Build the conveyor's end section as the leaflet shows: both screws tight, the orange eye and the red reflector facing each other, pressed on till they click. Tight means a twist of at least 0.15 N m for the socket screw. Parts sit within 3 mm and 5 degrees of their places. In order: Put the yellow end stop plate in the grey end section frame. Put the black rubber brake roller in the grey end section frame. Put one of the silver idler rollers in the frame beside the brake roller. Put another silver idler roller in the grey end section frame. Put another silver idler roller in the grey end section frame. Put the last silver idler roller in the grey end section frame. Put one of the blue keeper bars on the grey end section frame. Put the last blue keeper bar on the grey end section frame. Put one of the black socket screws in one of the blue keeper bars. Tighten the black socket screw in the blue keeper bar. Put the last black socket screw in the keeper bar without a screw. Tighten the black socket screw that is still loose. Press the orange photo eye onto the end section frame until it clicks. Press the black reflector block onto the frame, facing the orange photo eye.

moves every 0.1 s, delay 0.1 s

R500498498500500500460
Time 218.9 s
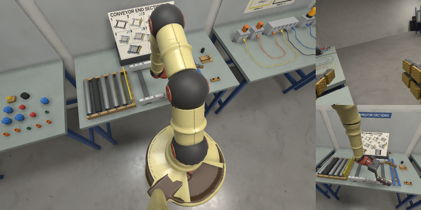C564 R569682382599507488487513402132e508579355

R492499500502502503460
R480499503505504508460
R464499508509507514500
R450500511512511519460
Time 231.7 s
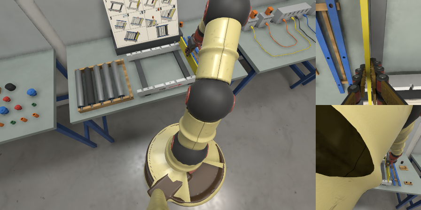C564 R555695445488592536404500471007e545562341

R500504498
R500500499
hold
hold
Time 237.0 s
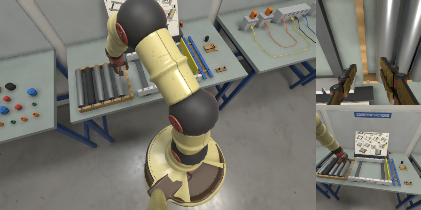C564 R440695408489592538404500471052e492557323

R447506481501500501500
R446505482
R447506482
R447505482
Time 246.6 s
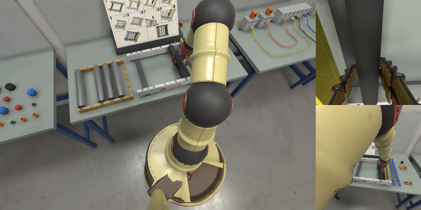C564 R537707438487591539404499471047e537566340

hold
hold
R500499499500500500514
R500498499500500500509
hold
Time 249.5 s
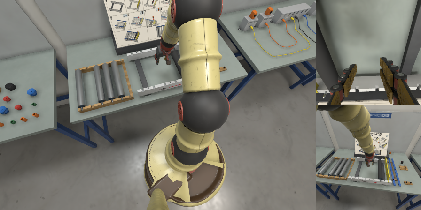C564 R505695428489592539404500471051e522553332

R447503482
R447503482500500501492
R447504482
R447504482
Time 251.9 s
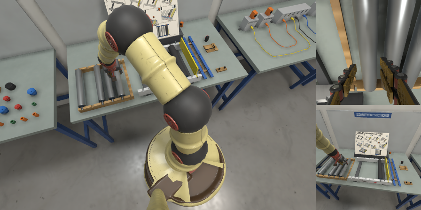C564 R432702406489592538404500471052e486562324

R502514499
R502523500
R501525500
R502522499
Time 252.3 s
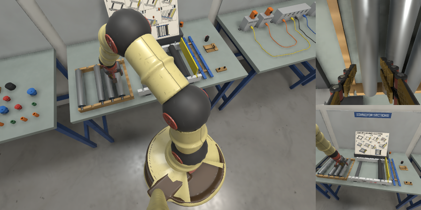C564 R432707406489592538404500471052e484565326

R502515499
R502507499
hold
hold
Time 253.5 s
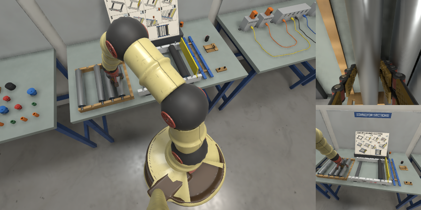C564 R432715406489592538404500471047e483571328

hold
hold
R502491500
R502482500
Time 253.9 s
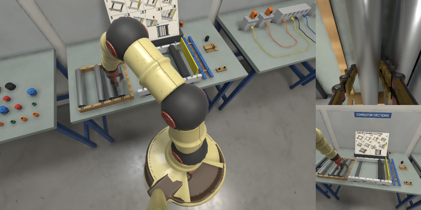C564 R432715406489592538404500471047e483571328

R501466501
R502454501
R508450502
R518458505
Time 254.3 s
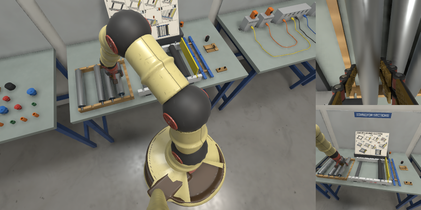C564 R433705405489592538404500471047e486563324

R533471512
R546485517
R553493518
R555495517
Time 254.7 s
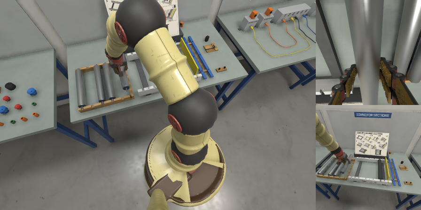C564 R445695409488592538404500471047e495555324

R555494517
R555495516
R554496516
R554496516
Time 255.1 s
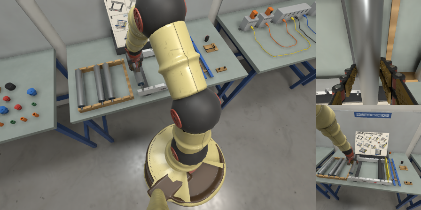C564 R470695417488592538404500471047e507551328

R554495517
R555496516
R555496516
R555496515
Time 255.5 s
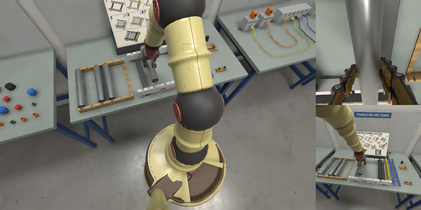C564 R490695423488592537404499471047e515551331

R554496514
R551497514
R542503511
R530510507
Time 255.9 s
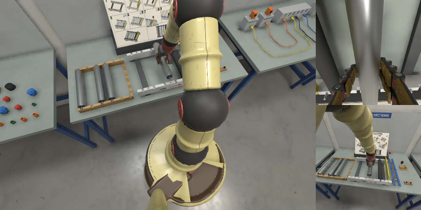C564 R512695430488592537404499471047e525554333

R515514502
R504510500
R499503498
hold
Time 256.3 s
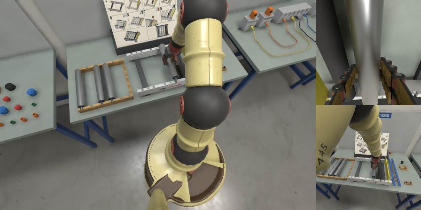C564 R520701433488592538404500471047e528559337

R500496497
hold
hold
hold
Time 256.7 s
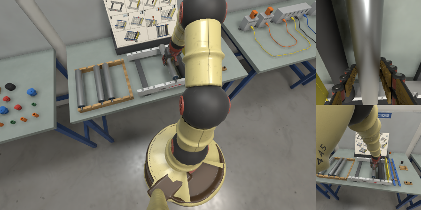C564 R520701433488592538404500471047e529559337

hold
R499495497
hold
hold
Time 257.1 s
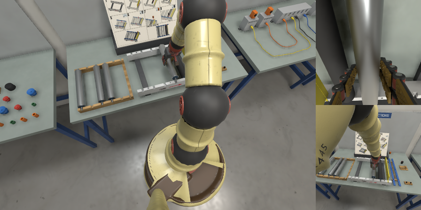C564 R520701432488592538404500471047e528559337

hold
R500500498
R499504497
R499506497500499500500
R500505498
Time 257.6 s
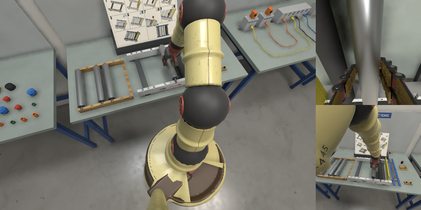C564 R520703432488592538404500471047e528560338

R501504499
R501504498
hold
hold
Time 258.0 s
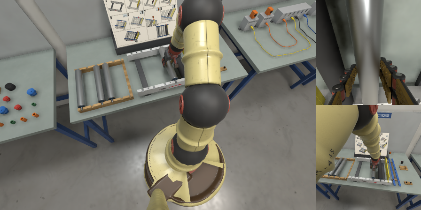C564 R520707432488592537404500470047e528562339

R500497498
hold
R500499499500500500514
R500498499500500500509
hold
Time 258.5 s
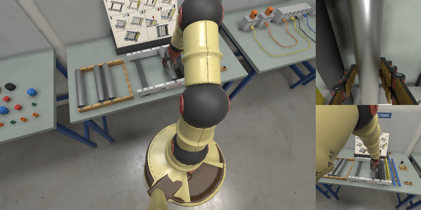C564 R520707433488592538404500470047e528562340

hold
hold
hold
hold
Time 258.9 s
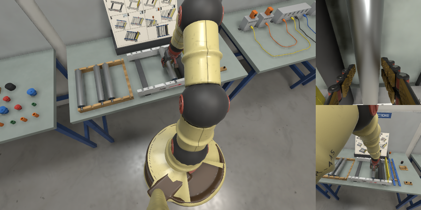C564 R520707433488592537404500470056e528562340

hold
hold
hold
R500498497
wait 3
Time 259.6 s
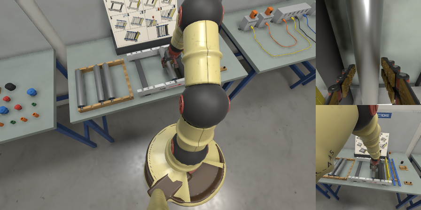C564 R520707432488592537404500470056e528562340

R500492499
R500483499
R500471499
R497465497501500500496
R487470494
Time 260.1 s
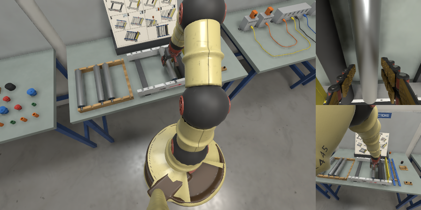C564 R520701432488592538404500470056e528558337

R475480491
R461492487499500500506
R452500485
R448504483
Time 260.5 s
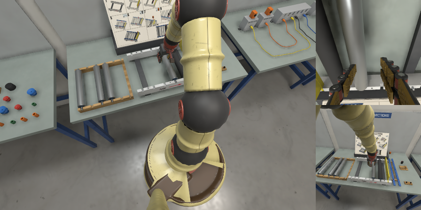C564 R510692430488592538404500471052e524552332

R448503482
R449502482
R449503482
R448503482
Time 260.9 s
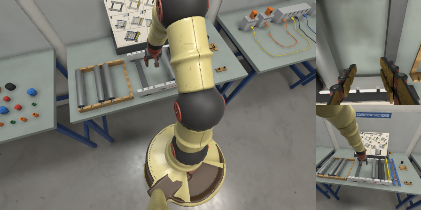C564 R488694423489592538404501471052e514551331

R448503482
R448503482
R448504482
R448504483501500501500
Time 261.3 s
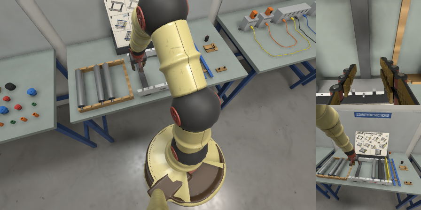C564 R467697416489592538404501471052e503553328

R449504483
R449503483
R450503482
R450504482
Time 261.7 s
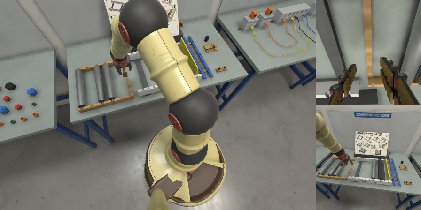C564 R445699410489592539404501471052e493558324

R451504484
R457504486
R464503488
R476501491
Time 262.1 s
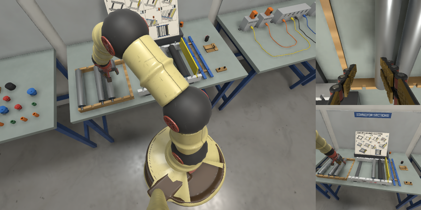C564 R424701403489592539404501471052e483563322

R486499494
R495498497
R499498499500500501500
hold
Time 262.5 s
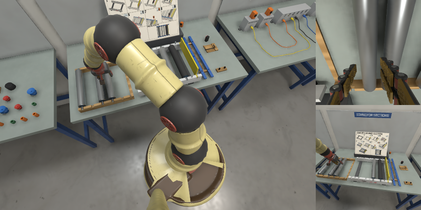C564 R416702400489592539404501471052e479565321

hold
hold
R502498500
R503498501
R504498502
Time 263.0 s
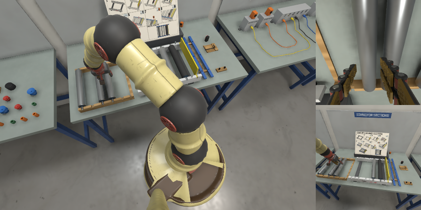C564 R416702400488592539404500471052e479565321

hold
R502498500
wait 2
R501506500
R501514500
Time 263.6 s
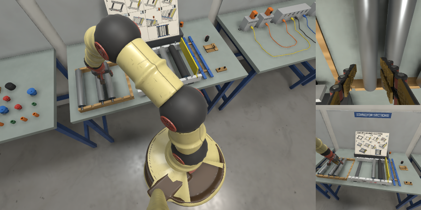C564 R417702401488592539404500471052e479565321

R502523500
R501525500
R501522499
R501515499
